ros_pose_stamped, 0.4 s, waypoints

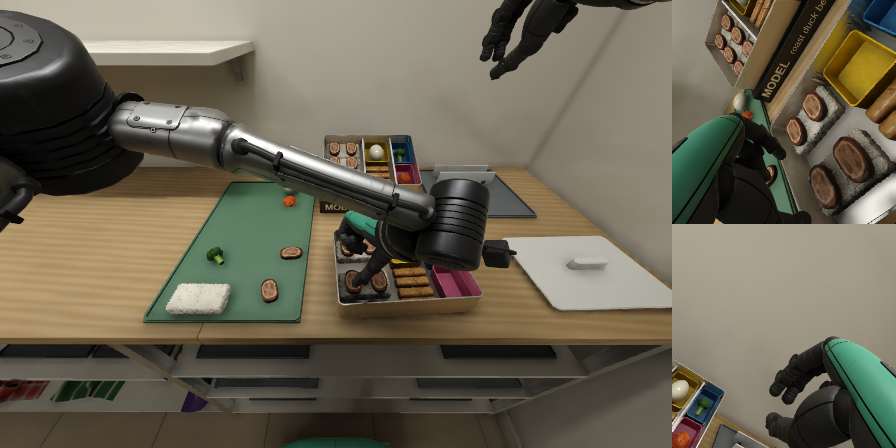R 526 -221 362, 57 0 -82, 82 0 57, 14, tips 15 32 124, 24 62 126, 7 62 125, -10 40 66, -21 40 59. L 401 -37 85, 0 40 -92, -100 -3 -1, 38, tips 15 -11 125, 15 -83 126, 7 -43 74, -10 -41 66, -21 -39 59. Base. Head 0 34. Camera 152 -1 403, 74 -1 -67, -1 -100 0
right_pose: {position: {x: 0.5263, y: -0.2208, z: 0.3622}, orientation: {x: 0.676, y: 0.673, z: 0.212, w: 0.212}}
right_gripper: {position: 0.0145}
right_thumb: {thumb_x: 0.0150, thumb_y: 0.0321, thumb_z: 0.1243}
right_index: {index_x: 0.0238, index_y: 0.0616, index_z: 0.1257}
right_middle: {middle_x: 0.0066, middle_y: 0.0616, middle_z: 0.1249}
right_ring: {ring_x: -0.0101, ring_y: 0.0399, ring_z: 0.0661}
right_little: {little_x: -0.0215, little_y: 0.0395, little_z: 0.0592}
left_pose: {position: {x: 0.4009, y: -0.0369, z: 0.0851}, orientation: {x: -0.702, y: 0.683, z: 0.142, w: 0.144}}
left_gripper: {position: 0.0376}
left_thumb: {thumb_x: 0.0151, thumb_y: -0.0108, thumb_z: 0.1246}
left_index: {index_x: 0.0149, index_y: -0.0832, index_z: 0.1260}
left_middle: {middle_x: 0.0065, middle_y: -0.0435, middle_z: 0.0740}
left_ring: {ring_x: -0.0096, ring_y: -0.0407, ring_z: 0.0656}
left_little: {little_x: -0.0210, little_y: -0.0391, little_z: 0.0594}
base: {forward: 0.0000, left: 0.0000, turn_left: 0.000}
head: {pan: -0.006, tilt: 0.591}

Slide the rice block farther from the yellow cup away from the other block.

right_pose: {position: {x: 0.5264, y: -0.2208, z: 0.3619}, orientation: {x: 0.676, y: 0.673, z: 0.212, w: 0.212}}
right_gripper: {position: 0.0150}
right_thumb: {thumb_x: 0.0149, thumb_y: 0.0312, thumb_z: 0.1246}
right_index: {index_x: 0.0239, index_y: 0.0621, index_z: 0.1258}
right_middle: {middle_x: 0.0065, middle_y: 0.0609, middle_z: 0.1257}
right_ring: {ring_x: -0.0102, ring_y: 0.0404, ring_z: 0.0656}
right_little: {little_x: -0.0213, little_y: 0.0396, little_z: 0.0592}
left_pose: {position: {x: 0.4068, y: -0.0394, z: 0.0903}, orientation: {x: -0.609, y: 0.776, z: 0.103, w: 0.132}}
left_gripper: {position: 0.0255}
left_thumb: {thumb_x: 0.0151, thumb_y: -0.0198, thumb_z: 0.1241}
left_index: {index_x: 0.0148, index_y: -0.0743, index_z: 0.1255}
left_middle: {middle_x: 0.0065, middle_y: -0.0435, middle_z: 0.0741}
left_ring: {ring_x: -0.0097, ring_y: -0.0408, ring_z: 0.0652}
left_little: {little_x: -0.0216, little_y: -0.0391, little_z: 0.0590}
base: {forward: -0.0001, left: 0.0001, turn_left: 0.000}
head: {pan: -0.005, tilt: 0.590}
